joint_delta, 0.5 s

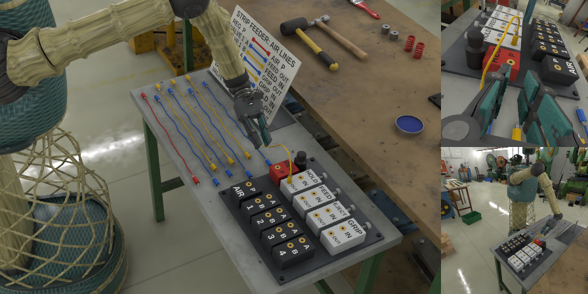R joints 112 -1 23 94 -91 -82 -21, 782 -207 832, 22 -86 -47, -97 -24 0, 22. Torso joints 635. Base. Camera 431 -1490 2052, 12 72 -69, 99 -16 0

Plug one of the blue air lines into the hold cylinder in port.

R426430456415493439512500 B500500500
